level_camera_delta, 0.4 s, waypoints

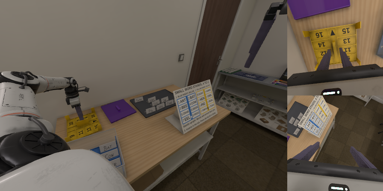R 348 66 259, 27 91 31, 75 0 -66, 128. L -441 500 576, 0 100 0, 54 0 -84, 36. Base. Camera 587, 0 50 87, 100 0 0

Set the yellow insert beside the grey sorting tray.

R500500500 L496546501500499500500 B500500500
